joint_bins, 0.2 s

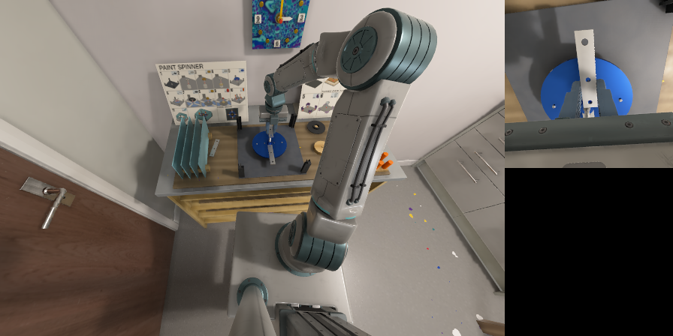R joints 13 30 31 107 -21 48 24, 532 97 94, 0 0 -100, 10 -100 0, 20. Torso joints 515. Base. Camera -9 154 660, 51 2 -86, 5 -100 0

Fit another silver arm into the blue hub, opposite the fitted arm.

126 130 129 127 127 128 127 28 128 128 128 128
